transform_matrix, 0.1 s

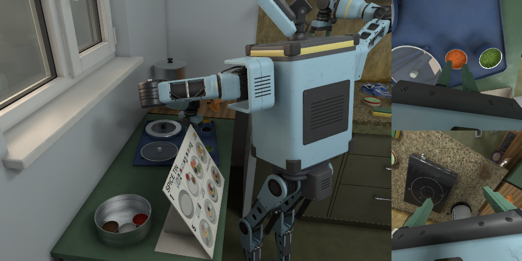R 354 -507 455, 0 0 -100, 0 100 0, 110. L 345 294 95, -1 0 -100, -91 -41 0, 22. Base. Camera -797 912 832, 77 -43 -48, -49 -87 0
right matrix: -1.000 0.003 0.001 0.354 0.003 1.000 0.000 -0.507 -0.001 0.000 -1.000 0.455; gripper: 0.110
left matrix: 0.411 -0.912 -0.006 0.345 -0.912 -0.411 0.003 0.294 -0.005 0.004 -1.000 0.095; gripper: 0.022
base: 0.000 0.000 0.000

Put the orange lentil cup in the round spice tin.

right matrix: -1.000 0.003 0.000 0.354 0.003 1.000 0.000 -0.507 0.000 0.000 -1.000 0.455
left matrix: 0.410 -0.912 -0.006 0.344 -0.912 -0.410 0.002 0.295 -0.004 0.005 -1.000 0.090
